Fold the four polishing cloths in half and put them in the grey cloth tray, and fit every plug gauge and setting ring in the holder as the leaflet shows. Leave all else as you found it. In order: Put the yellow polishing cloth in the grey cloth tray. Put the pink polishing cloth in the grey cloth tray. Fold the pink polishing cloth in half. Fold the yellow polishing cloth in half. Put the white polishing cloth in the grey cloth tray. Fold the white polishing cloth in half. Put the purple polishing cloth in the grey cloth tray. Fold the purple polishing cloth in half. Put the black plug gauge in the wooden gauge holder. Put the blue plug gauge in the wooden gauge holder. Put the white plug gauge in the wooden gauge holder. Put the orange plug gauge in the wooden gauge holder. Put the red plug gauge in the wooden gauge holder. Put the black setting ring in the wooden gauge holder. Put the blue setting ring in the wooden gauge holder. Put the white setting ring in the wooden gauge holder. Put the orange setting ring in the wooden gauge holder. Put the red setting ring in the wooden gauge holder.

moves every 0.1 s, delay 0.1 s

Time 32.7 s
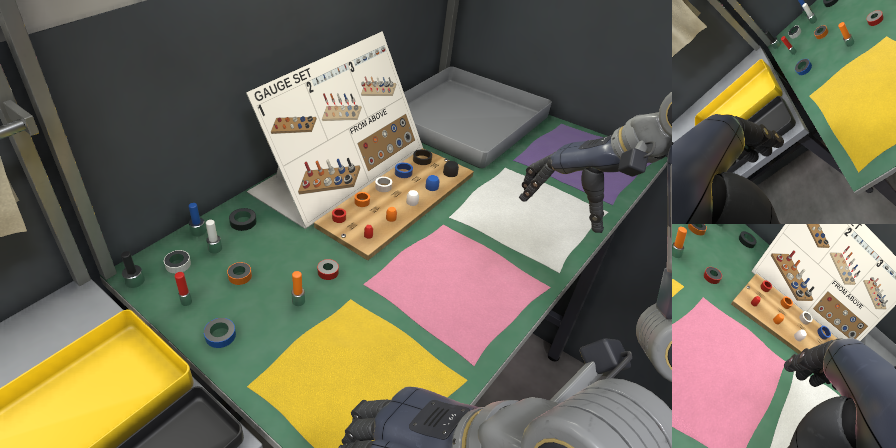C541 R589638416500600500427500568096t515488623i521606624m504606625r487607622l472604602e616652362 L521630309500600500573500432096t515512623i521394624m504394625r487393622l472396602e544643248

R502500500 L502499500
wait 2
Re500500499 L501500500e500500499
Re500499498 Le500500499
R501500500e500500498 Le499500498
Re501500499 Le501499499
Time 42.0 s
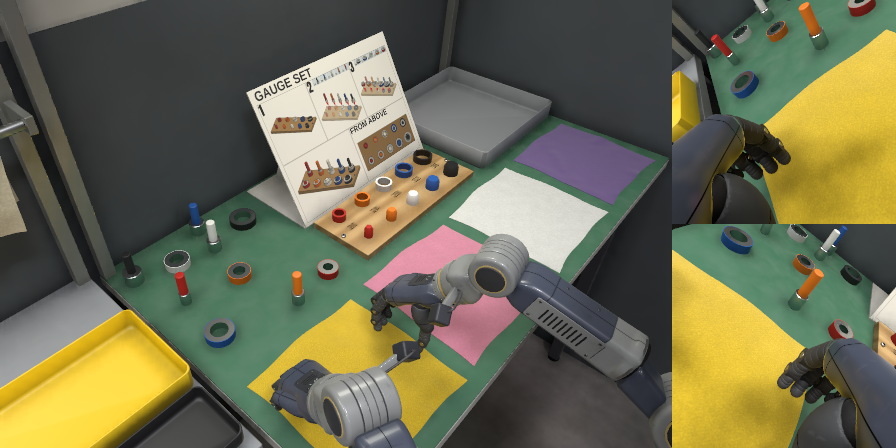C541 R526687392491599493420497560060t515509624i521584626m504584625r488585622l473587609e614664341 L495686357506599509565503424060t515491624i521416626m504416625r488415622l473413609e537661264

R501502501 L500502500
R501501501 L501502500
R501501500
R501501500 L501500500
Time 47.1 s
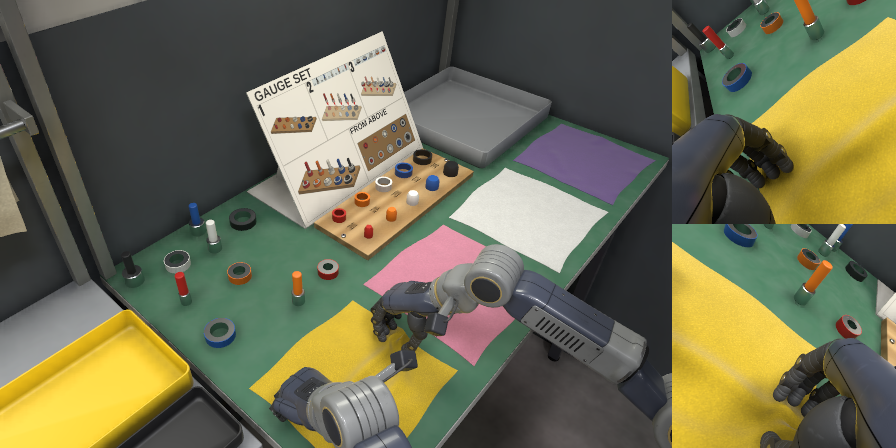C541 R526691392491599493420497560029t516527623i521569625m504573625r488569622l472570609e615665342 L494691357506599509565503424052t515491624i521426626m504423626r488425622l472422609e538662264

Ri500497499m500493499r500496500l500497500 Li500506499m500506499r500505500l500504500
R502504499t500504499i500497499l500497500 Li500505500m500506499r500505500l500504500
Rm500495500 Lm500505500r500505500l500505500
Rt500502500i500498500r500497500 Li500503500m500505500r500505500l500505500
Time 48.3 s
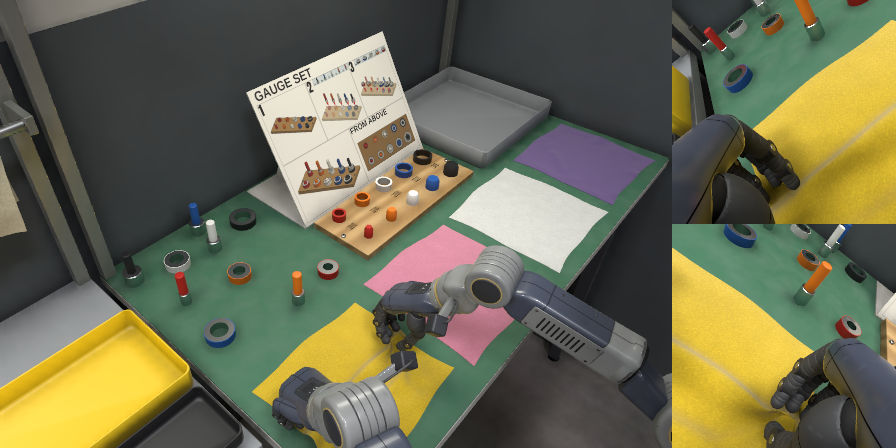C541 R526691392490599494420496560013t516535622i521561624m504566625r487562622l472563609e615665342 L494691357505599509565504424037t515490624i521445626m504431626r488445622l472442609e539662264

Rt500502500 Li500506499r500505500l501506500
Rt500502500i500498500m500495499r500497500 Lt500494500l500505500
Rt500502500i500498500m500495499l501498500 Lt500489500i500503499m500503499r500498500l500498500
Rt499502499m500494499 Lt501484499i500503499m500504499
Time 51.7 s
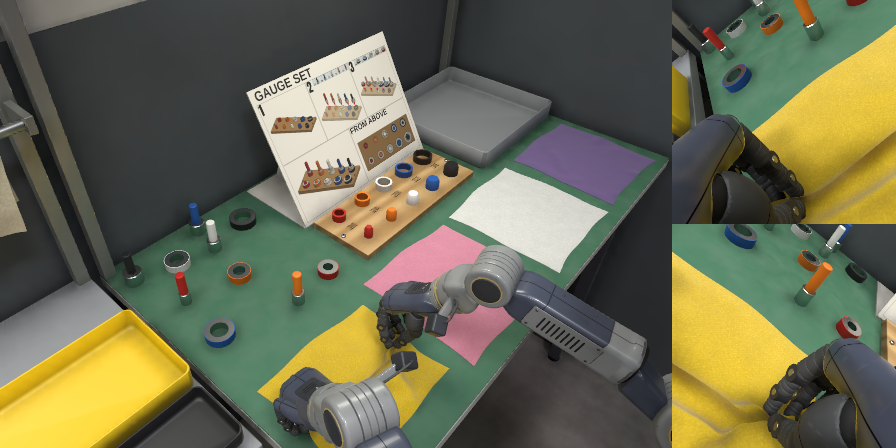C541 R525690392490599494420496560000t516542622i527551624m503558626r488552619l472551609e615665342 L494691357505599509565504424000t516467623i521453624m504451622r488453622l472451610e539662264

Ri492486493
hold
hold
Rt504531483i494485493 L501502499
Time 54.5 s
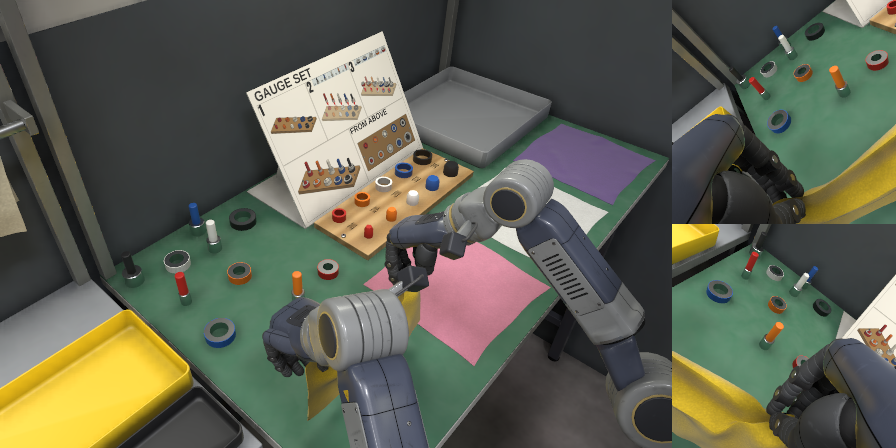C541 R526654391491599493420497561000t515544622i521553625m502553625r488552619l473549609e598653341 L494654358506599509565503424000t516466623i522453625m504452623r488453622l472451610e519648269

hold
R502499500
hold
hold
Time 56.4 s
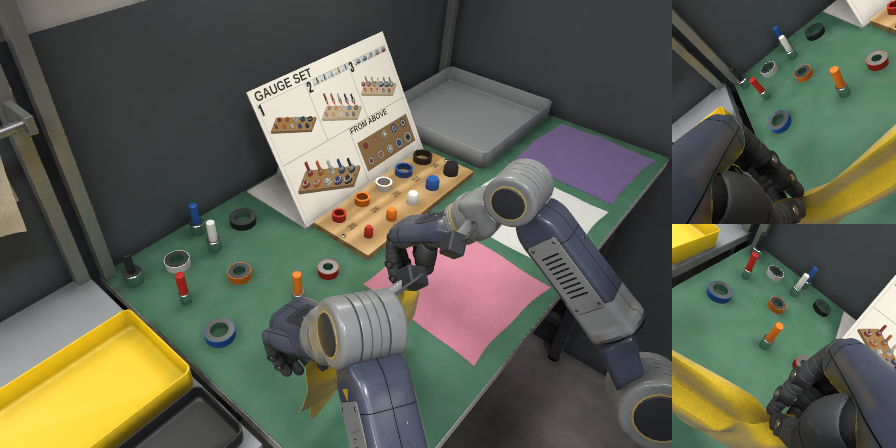C541 R526654391491599493420497560000t515544622i521553625m502553625r488552619l473549609e598653341 L494654358506599509565503424000t516466623i522453625m504452623r488453622l472451610e519647269

R510498509 L510498508
R515497515 L515497514e495495510
R519496519 L519496519e493493514
R523496523 L523495523
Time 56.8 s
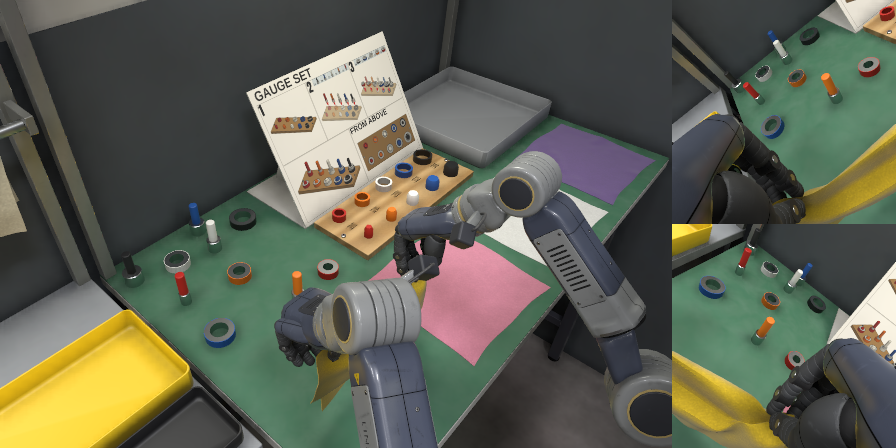C541 R532653397491599493420497561000t515544622i521553625m502553625r488552619l473549609e598653344 L499653363506599509565503424000t516466623i522453625m504452623r488453622l472451610e518646274

R526496526 L526495526
R527495527 L526494527
R527495527 L526495527
R526495527e495495514 L526495526
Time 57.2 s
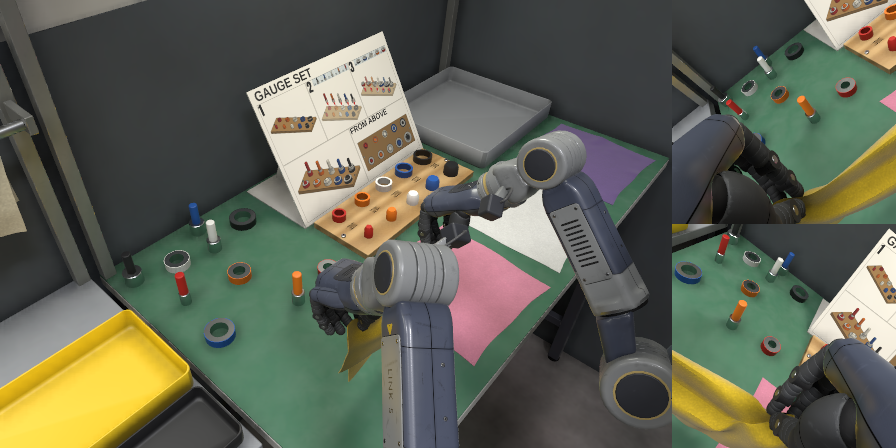C541 R543652409491599493420497560000t515544622i521553625m502553625r488552619l473549609e597654350 L510651375506599509565503424000t516466623i522453625m504452623r488453622l472451610e516643285

R526494527 L526495526
R526494526 L526495526e499489528
R527495527 L527495527e500488529
R526495527 L527494527
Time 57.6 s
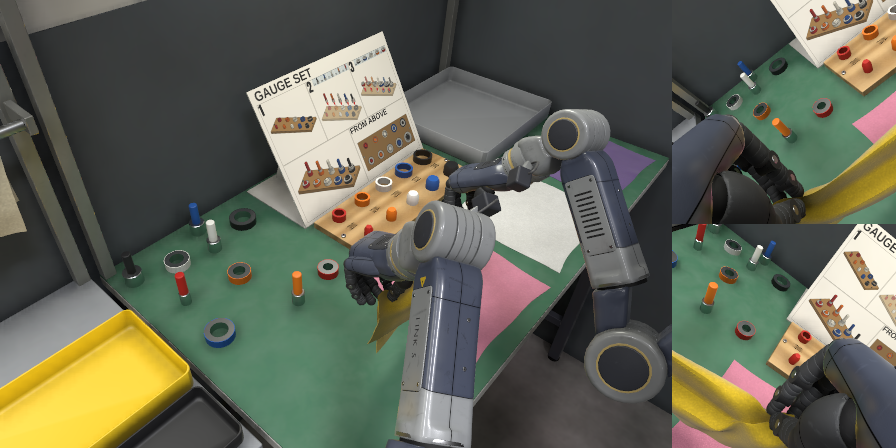C541 R554649421491599493420497560000t515544622i521553625m502553625r488552619l473549609e595651357 L521649387506599509565503424000t516466623i522453625m504452623r488453622l472451610e516639297

R526495527 L526495526
R526495526 L526495526
R526495526 L525495526
R523495523 L523495523
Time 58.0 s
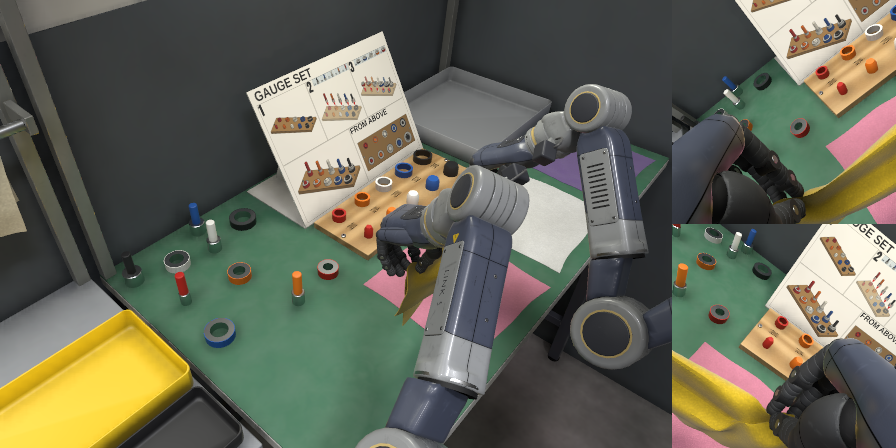C541 R564648431491599493420497561000t515544622i521553625m502553625r488552619l473549609e594650365 L531648397506599508565503424000t516466623i522453625m504452623r488453622l472451610e518636307

R520496520 L520496519e507489521
R516497514 L515497514
R511497509 L511497509
R505498504 L506498504
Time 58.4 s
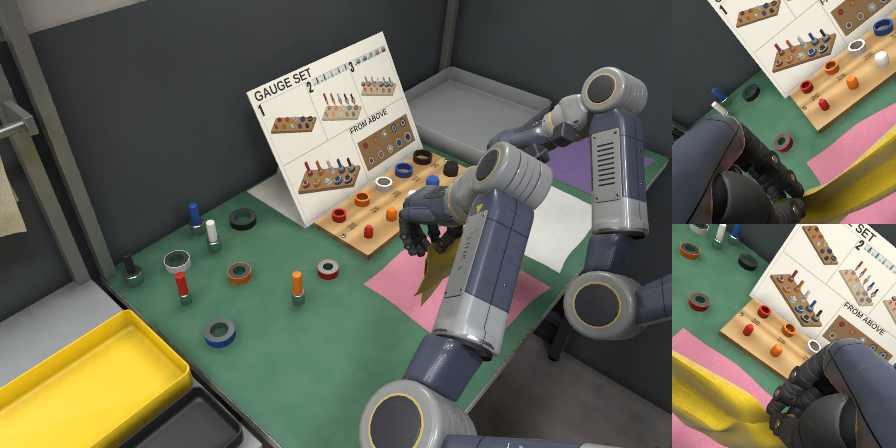C541 R572646440491599493420497560000t515544622i521553625m502553625r488552619l473549609e594647374 L539646406506599508565503424000t516466623i522453625m504452623r488453622l472451610e522631318

hold
hold
hold
R501500499
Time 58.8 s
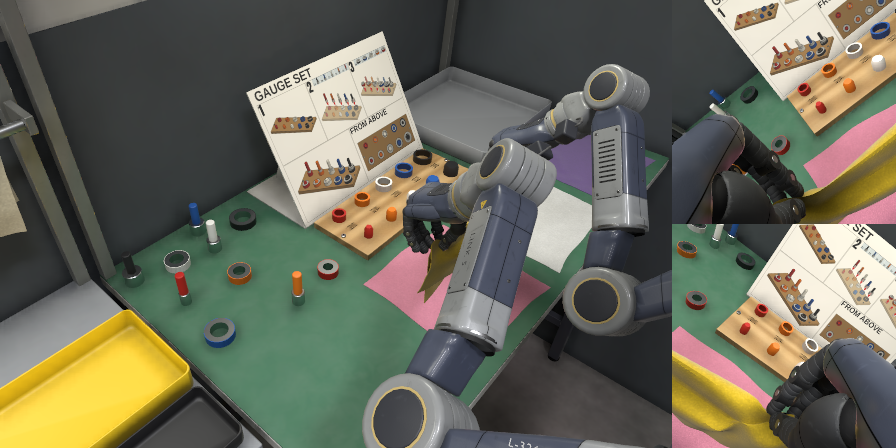C541 R572646440491599493420497561000t515544622i521553625m502553625r488552619l473549609e594647374 L540646406506599509565503424000t516466623i522453625m504452623r488453622l472451610e523631319

R501500499 L500500498
R501500498 L499500498
hold
hold
hold
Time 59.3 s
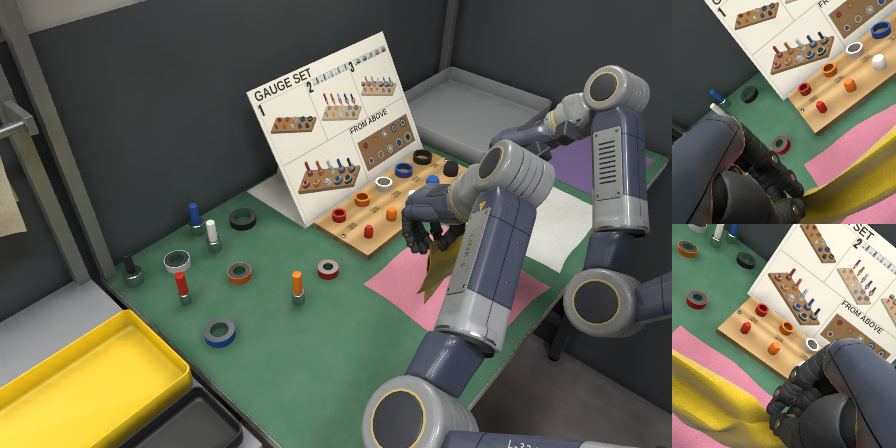C541 R572646440491599493420497561000t515544622i521553625m502553625r488552619l473549609e595647374 L539646406506599509565503424000t516466623i522453625m504452623r488453622l472451610e522631318

hold
B501496500
B504490500
R501500501 B507483500
B510476500
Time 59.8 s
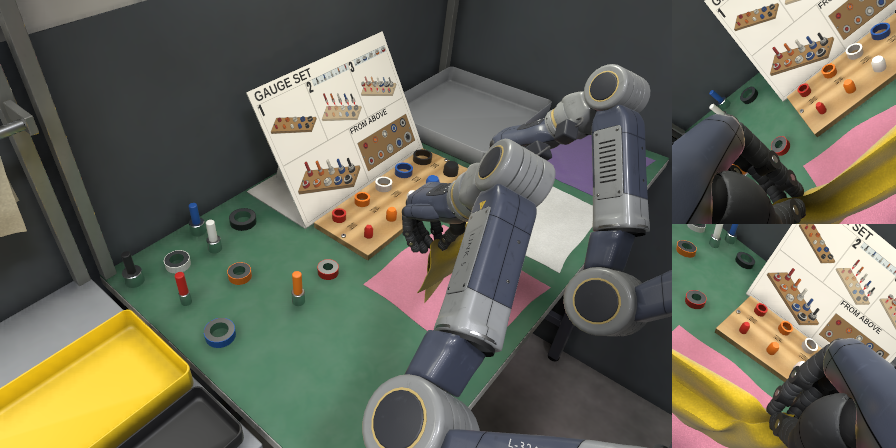C541 R573646441492599493420497561000t515544622i521553625m502553625r488552619l473549609e595647376 L540646407506599509565503424000t516466623i522453625m504452623r488453622l472451610e523631320

B513469501
B516463501
B518457500
B520452500
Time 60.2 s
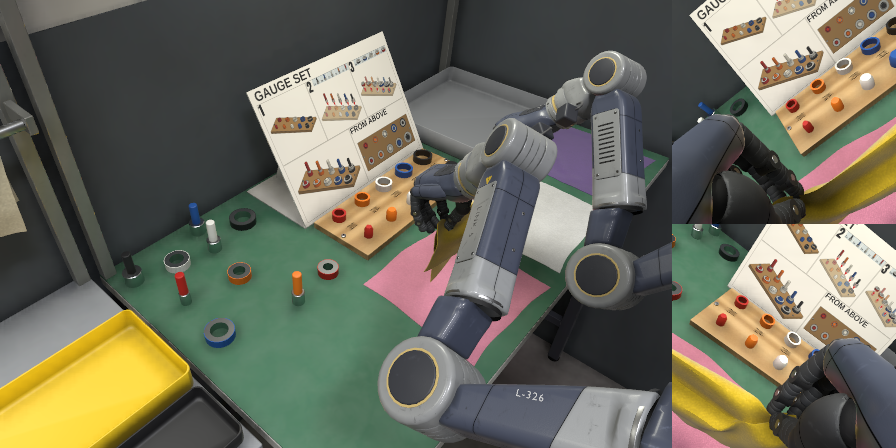C541 R578646457492599493420497560000t515544622i521553625m502553625r488552619l473549609e602647394 L545646423506599509565503424000t516466623i522453625m504452623r488453622l472451610e530631338

B522448501
B524444501
B525440500
B526438500
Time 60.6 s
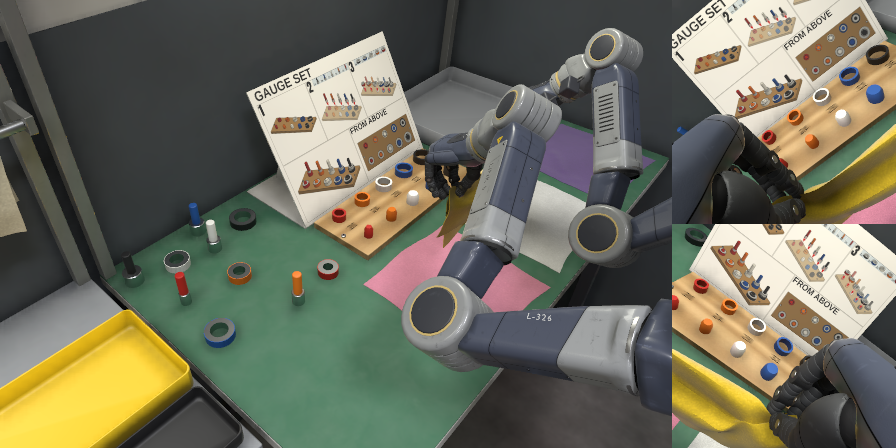C541 R585646478491599493420497560000t515544622i521553625m502553625r488552619l473549609e608647412 L553646444506599509566503425000t516466623i522453625m504452623r488453622l472451610e537631356

B527436501
B528435501
B528434501
B527435501
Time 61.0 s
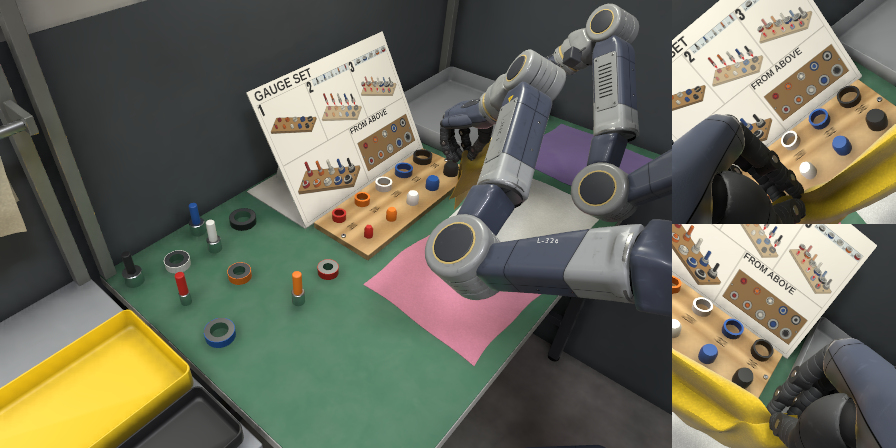C541 R597647510491599493420497560000t515544622i521553625m502553625r488552619l473549609e621647448 L565646476506599509566503425000t516466623i522453625m504452623r488453622l472451610e550631392

B526436501
B526438500
B525441500
B523445501
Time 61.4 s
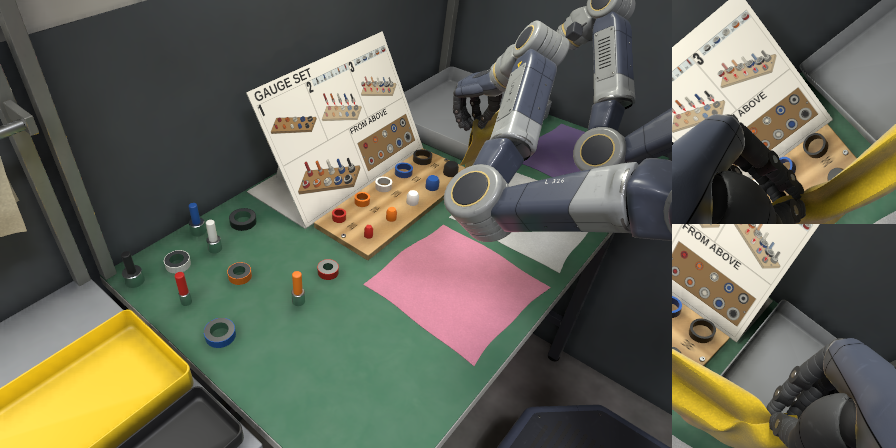C541 R606647535491599493420497560000t515544622i521553625m502553625r488552619l473549609e629647469 L574646501506599509566503425000t516466623i522453625m504452623r488453622l472451610e558631413

B521449501
B520453500
B518459500
B515465501
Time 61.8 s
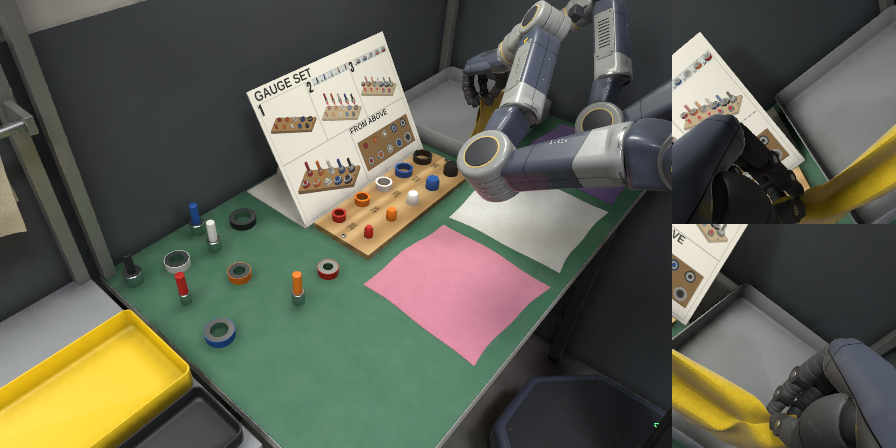C541 R615647561491599493420497560000t515544622i521553625m502553625r488552619l473549609e639647497 L583646527506599509566503425000t516466623i522453625m504452623r488453622l472451610e567631440

B512471501
B509477500
B506484500
B503491500
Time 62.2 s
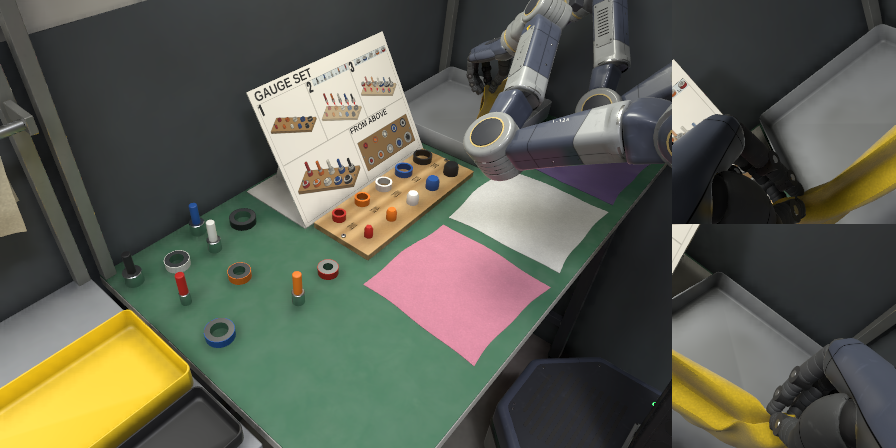C541 R620647573491599493420497560000t515544622i521553625m502553625r488552619l473549609e643647507 L587646539506599509566503425000t516466623i522453625m504452623r488453622l472451610e571631450

hold
hold
hold
hold
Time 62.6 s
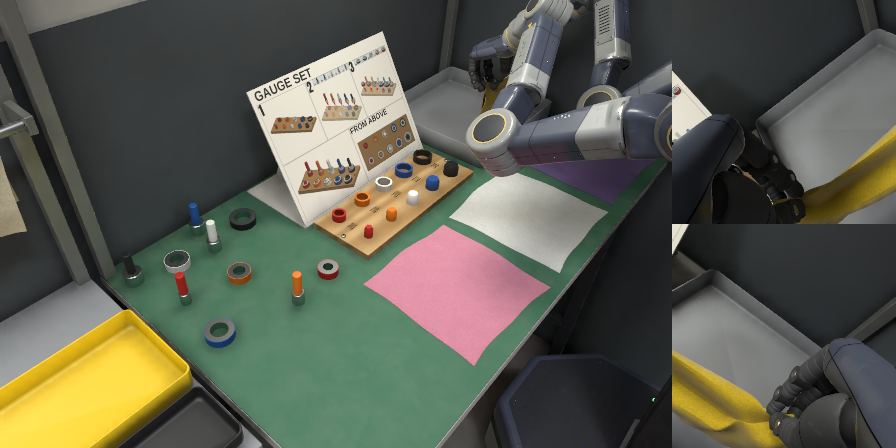C541 R620646574491599493420497560000t515544622i521553625m502553625r488552619l473549609e643647508 L588646539506599509566503425000t516466623i522453625m504452623r488453622l472451610e572631451

hold
hold
hold
hold
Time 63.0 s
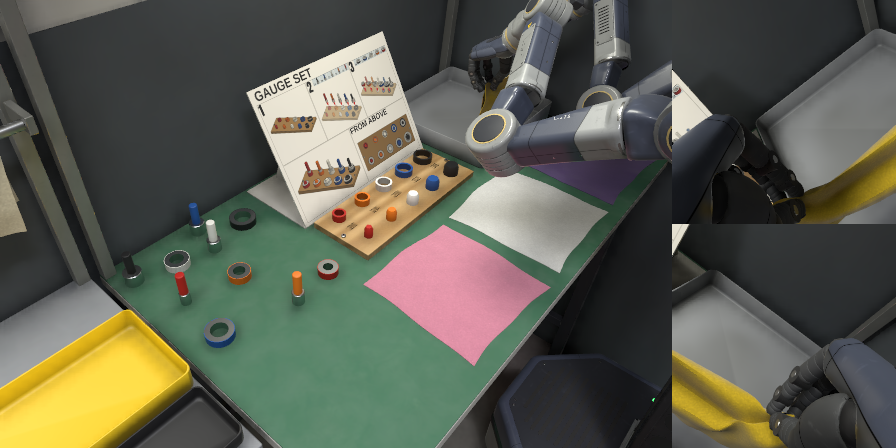C541 R620647574491599493420497560000t515544622i521553625m502553625r488552619l473549609e643647508 L588646540506599509566503425000t516466623i522453625m504452623r488453622l472451610e572631451

hold
hold
hold
R498500502 L498500502
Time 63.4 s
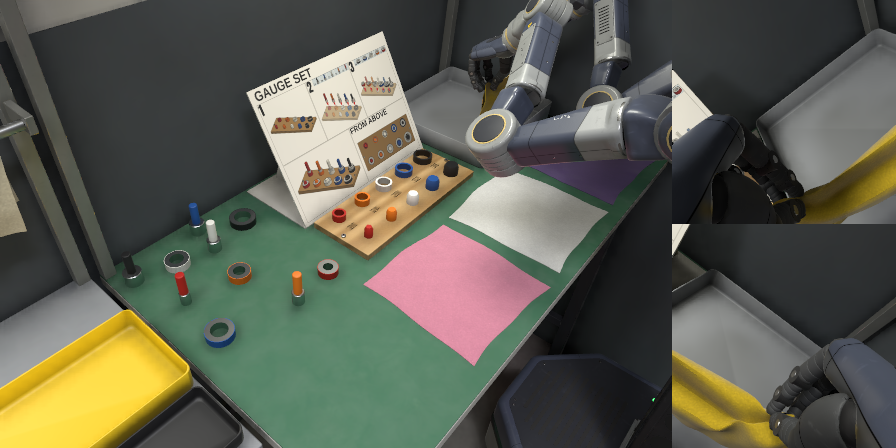C541 R620646574491599493420497560000t515544622i521553625m502553625r488552619l473549609e643647508 L588646539506599509566503425000t516466623i522453625m504452623r488453622l472451610e572631451

R495500506502501501500 L495500506501501501500
R491500512503501502500 L491500512502501502500
R488501516503501502500 L488501516503501502500
R485501520503502503500 L485501519504502503500
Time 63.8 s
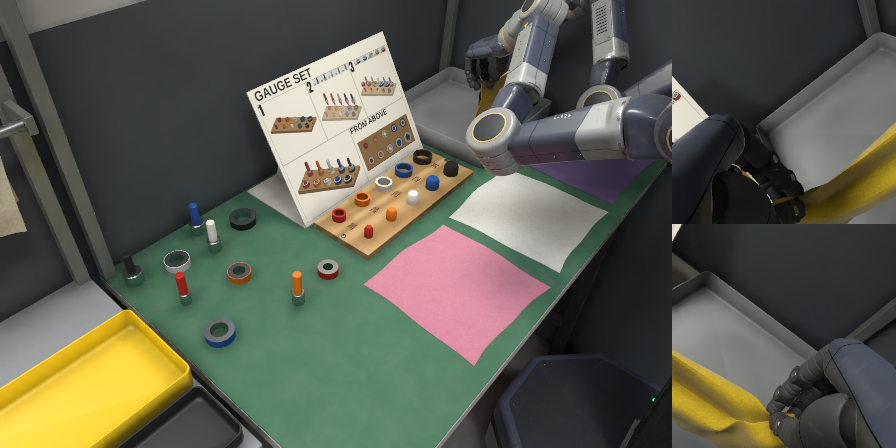C541 R617647578490599495420495560000t515544622i521553625m502553625r488552619l473549609e643646509 L585647544504599510565505424000t516466623i522453625m504452623r488453622l472451610e572630452

R484501521504502503500 L484502521504502503500
R483501522505502503500 L483502522504502503500
R483501523505503504500 L483501522504501504500
R483501522505503504500 L483501522504501504500e501492506
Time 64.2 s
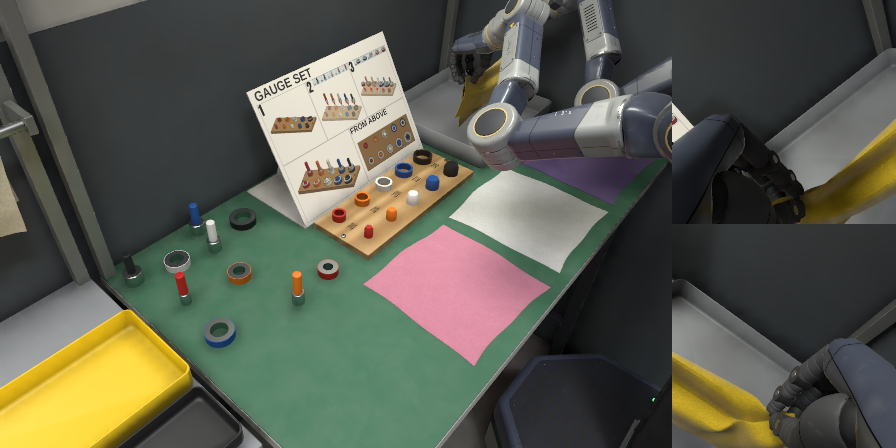C541 R609648588486599501423488562000t515544622i521553625m502553626r488552619l473549609e643644512 L577648554500599516563512423000t517466623i522453625m504452623r488453622l472451610e573629455

R483501522505502504500 L483501522504502503500
R483501523505502503500 L482502522504502503500
R483503522505502503500e497492507 L482503522505502504500
R482505521504502503500 L482505521505501504500
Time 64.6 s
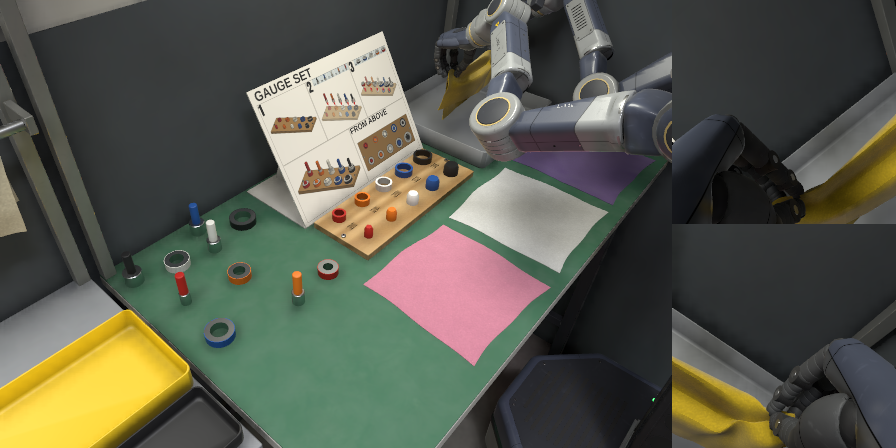C541 R601649599481598508425480564000t515544622i521553625m502553626r488552619l473549609e642642515 L569649564496598521560519422000t517466623i522452625m504452623r488453622l472451610e575626458

R482506521504502504500 L481507520504501503500
R482508520504502504500 L481508519504501503500
R481509519504501503500 L481509518504500503500
R481510518504500503500 L481511517503500503500m501506497
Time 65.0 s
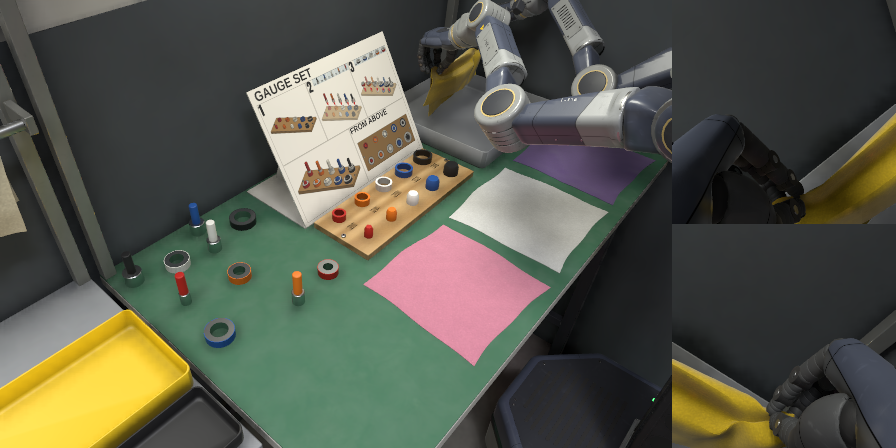C541 R593652608477596513428474564000t515544622i521553625m502553626r488552619l473549609e642639518 L561652574492596526558526423000t517466623i522452625m504452623r488453622l472451610e578624462

R481511517504500504500 L481512517503500504500
R484511515 L483511515503500503500
R486509512502500503500 L485509512503500502500
R489506509503500502500 L489507509502500502500
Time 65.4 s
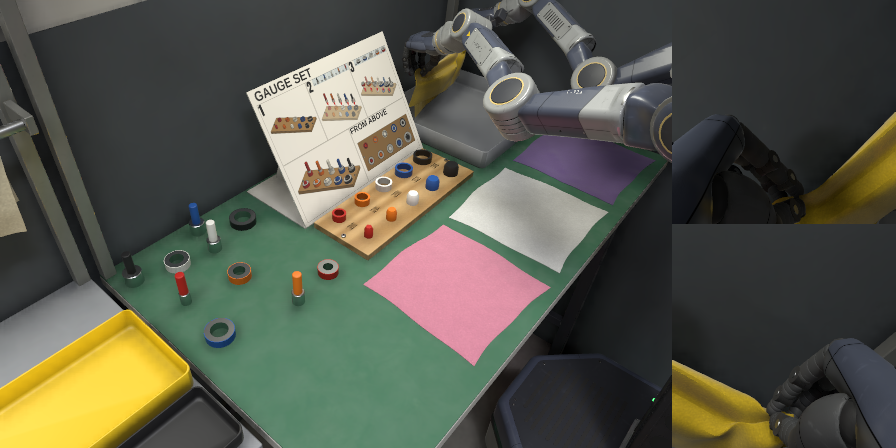C541 R584657616473595517429469563000t515544622i521553625m502553626r488552619l473549609e643637523 L552657582488595530557531424000t517466623i522452625m505452623r488453622l472451610e583621468

R493504506502501501500 L493504505502500502500
R497501502501501501500 L496501501
hold
hold
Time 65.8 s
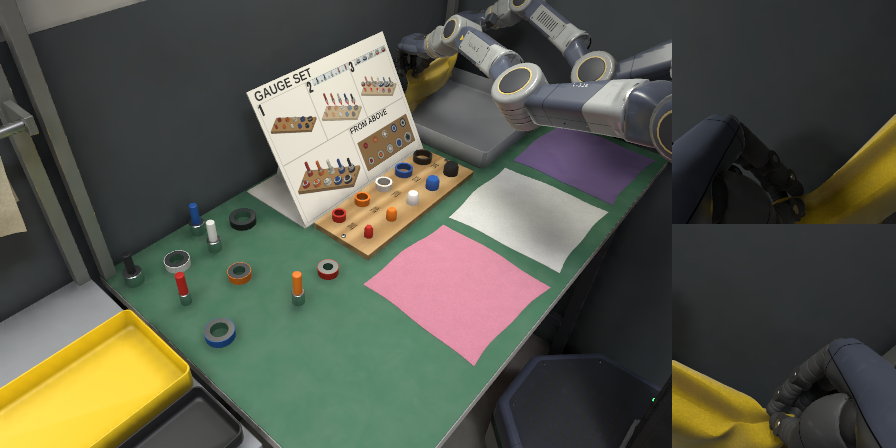C541 R581659619472594519430466563000t515544622i521553625m502553626r488552619l473549609e643636524 L549659585486594531556534424000t517466623i522452625m505452623r488453622l472451610e585619470

hold
R501499499
L501499498
R501498499
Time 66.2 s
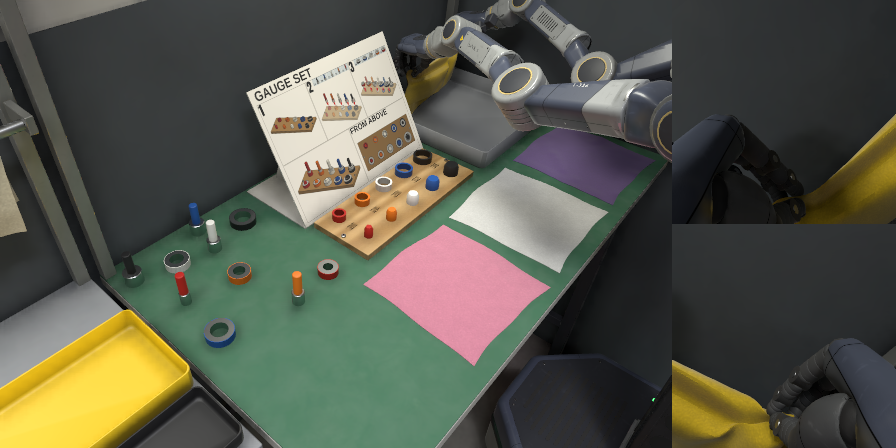C541 R581659619471594519430466563000t515544622i521553625m502553626r488552619l473549609e643636524 L549659585486594532556534424000t517466623i522452625m505452623r488453622l472451610e585619470

hold
R500498499
hold
hold
hold
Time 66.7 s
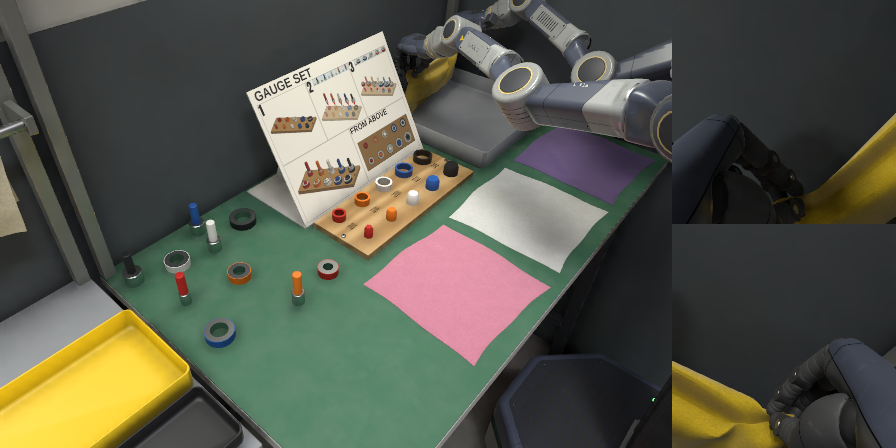C541 R581659619471594519430466563000t515544622i521553625m502553626r488552619l473549609e643636524 L549659585486594532556534424000t517466623i522452625m505452623r488453622l472451610e585619470

hold
hold
R501500498 L501501497
R501503498 L501503497
R500506499 L500505497
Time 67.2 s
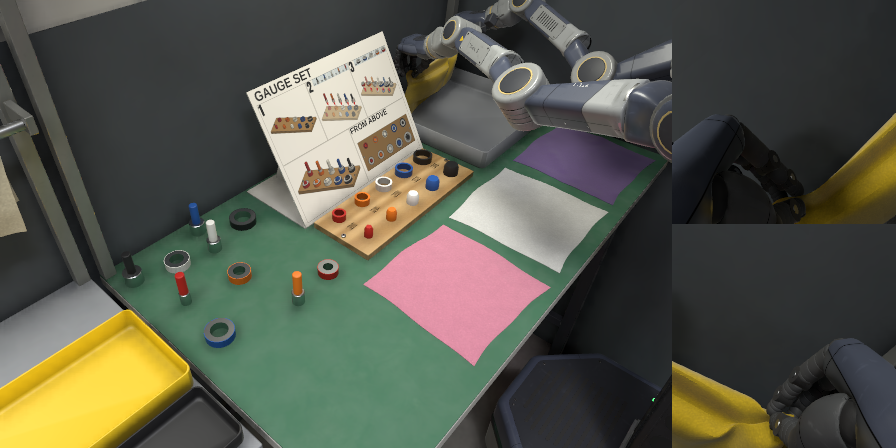C541 R581659619471594519430466563000t515544622i521553625m502553626r488552619l473549609e643636524 L549660585486594532556534424000t517466623i522452625m505452623r488453622l472451610e585619470

R500508499 L501507497
R501509498 L501510497
R502510498 L501511496
R503511497 L503510495
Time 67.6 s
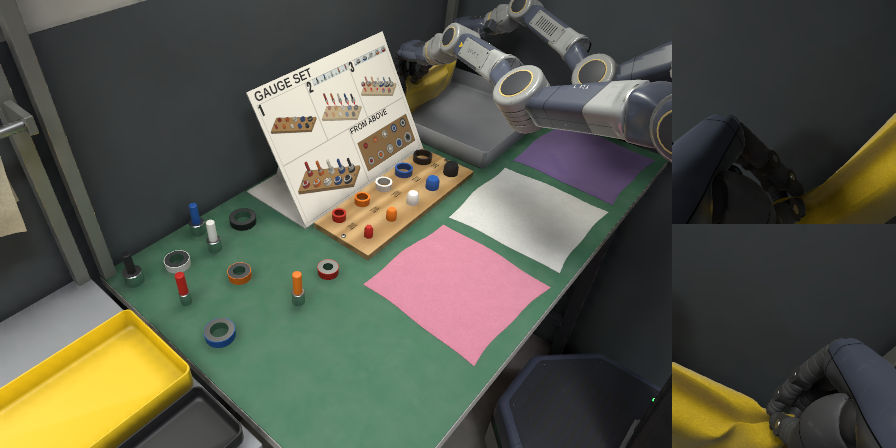C541 R581664619472594519430466563000t515544622i521553625m502553626r488552619l473549609e644638523 L549664584486594532556534424000t517466623i522452625m505452623r488453622l472451610e586621470

R504510495 L504510494
R505509494 L505509492
R506508493501499500500e500506494 L506508491
R507507492 L507508491e494506494
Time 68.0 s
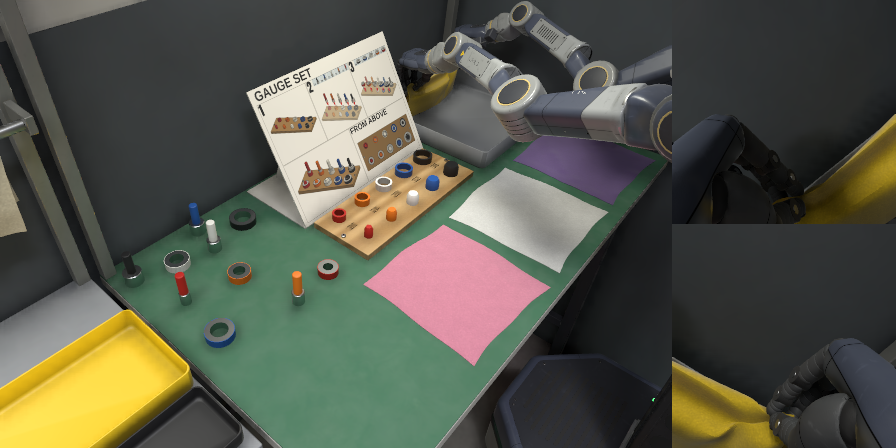C541 R583669617471594519430466562000t515544622i521553625m502553626r488552619l473549609e645641521 L551669582486594532556534424000t517466623i522452625m505452623r488453622l472451610e585625467

R508507492 L507506492e495505494
R508507493 L508506491
R508507493 L508507491
R508506492 L508507491
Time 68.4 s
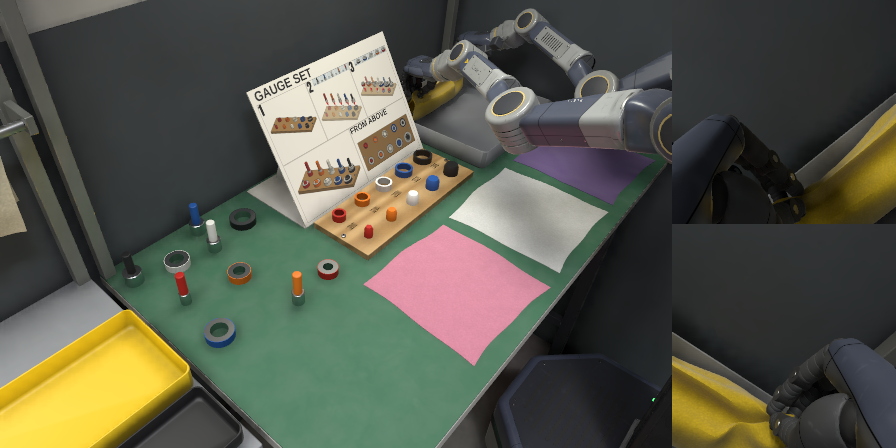C541 R586672614471594519429465562000t515544622i521553625m502553626r488552619l473549609e646645517 L554672579486594532556534424000t517466623i522452625m505452623r488453622l472451610e582629464

R508506492 L508507491
R508506492500500501500 L507506491500500501500
R508506492 L508506492
R508506492 L508506492
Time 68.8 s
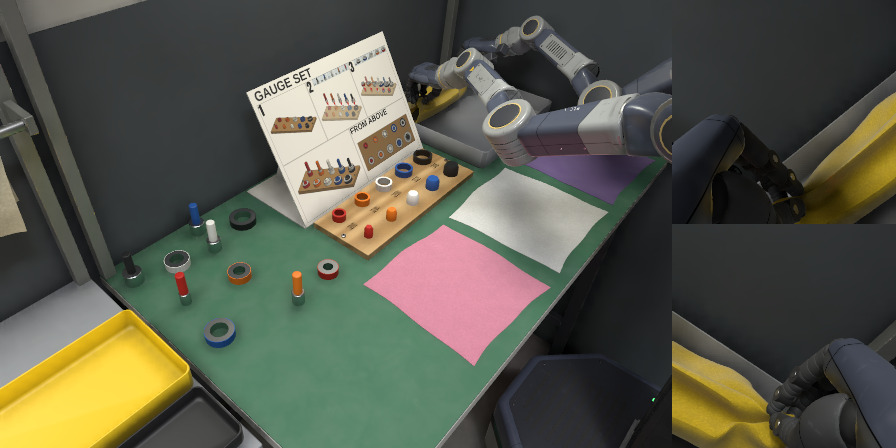C541 R590675611470594520430465562000t515544622i521553625m502553626r488552619l473549609e648649514 L558675576485594532556534424000t517466623i522452625m505452623r488453622l472451610e582633460

R508507492501500500500 L508506492501500500500
R507506493 L507505492
R506505494 L506505493
R505503495 L504503494
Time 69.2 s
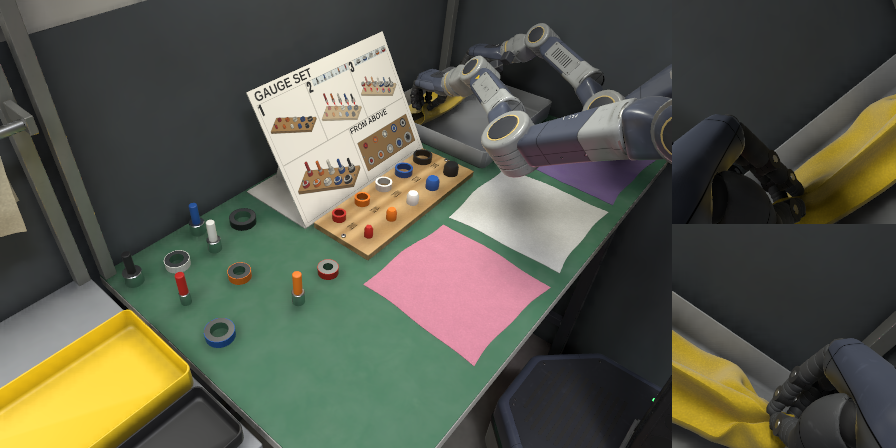C541 R593678608470593520430464562000t515544622i521553625m502553626r488552619l473549609e650652511 L561678574485593533556535425000t517466623i522452625m505452623r488453622l472451610e581636457

R504502496 L503503495
L502501497500500501500
hold
hold
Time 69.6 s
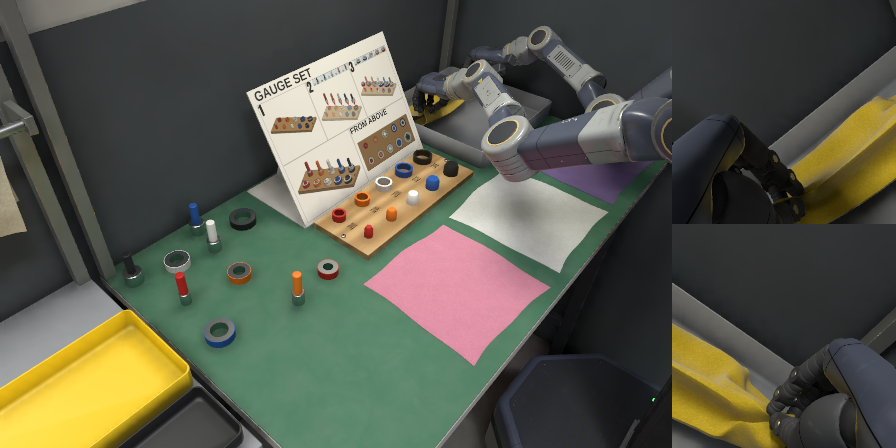C541 R593679607471593520430464562000t515544622i521553625m502553626r488552619l473549609e651653510 L561679573485593533556535425000t517466623i522452625m505452623r488453622l472451610e581638457

hold
R502500498501500501500 L501500498
R504502497 L503501496501500500500
R506503495501501501500 L505503494501500501500
R507504494501501502500 L506504492501500501500
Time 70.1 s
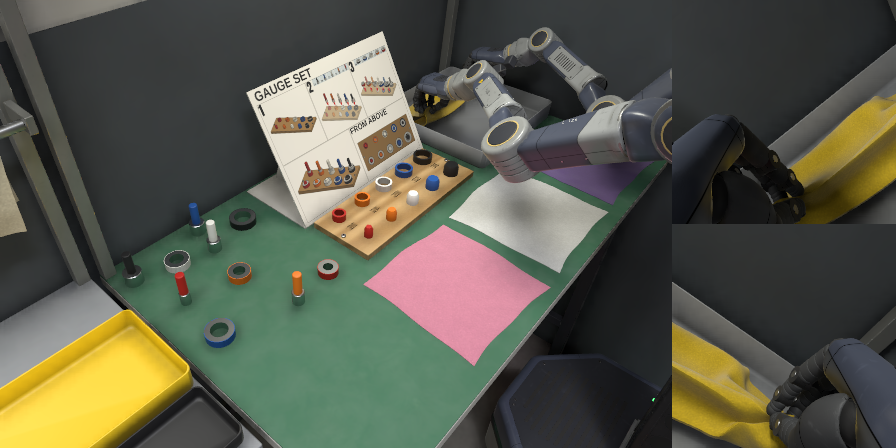C541 R594680607470593521430463562000t515544622i521553625m502553626r488552619l473549609e652655508 L562679572485593533556536425000t517466623i522452625m505452623r488453622l472451610e581639455

R508505492501500502500 L507505491501500501500
R510506492502500502500 L508507491502500502500e499507492
R510506492 L508507490502500502500
R510506492502500502500 L509506490501500502500
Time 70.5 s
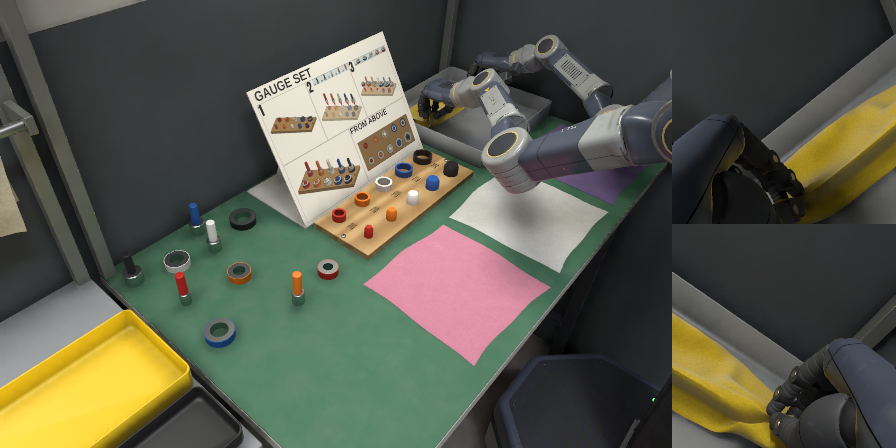C541 R598682604467592523432460561000t515544622i522553625m502553626r488552619l473549609e656659505 L565682569482592535555539426000t517465623i522452625m505452623r488453622l472451610e581643451

R510506491 L509506490501500502500
R510506491501500501500 L509505491
R509505492501500502500 L508504491501500501500
R509504493 L507504492502500501500
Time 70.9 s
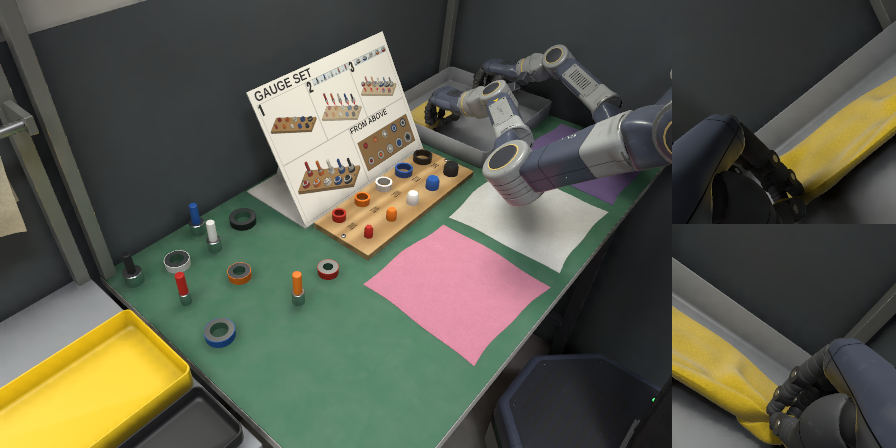C541 R601685600465590525433457560000t515544622i522553625m502553626r488552619l473549609e661663501 L569685565480591537554541427000t517465623i522452625m505452623r488453622l472451610e582647448

R507502495501500501500 L505503494
R504502496 L503502495500500501500
hold
R502500499 L501500498
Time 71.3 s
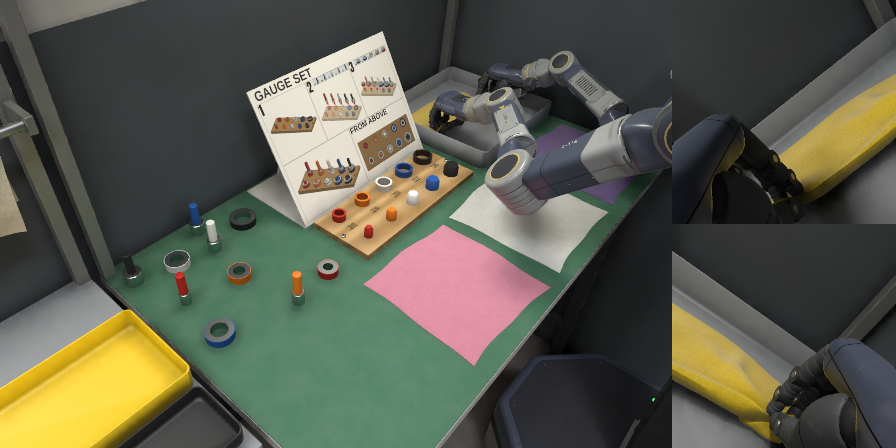C541 R603686598464590525433456560000t515545622i522553625m502553626r488552619l473549609e663664499 L571686563479590538553543427000t517465623i522452625m505452623r488453622l472451610e583649446

hold
L500499499
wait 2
Rt504522489i498487494m502494496r500504501l498505501 Lt502473488i498514493m499499499r499495501l499495501
Rt501497499i499506499m501508499r499513502l497516502 Lt499495498i499493501m499487502r499486501l498486501
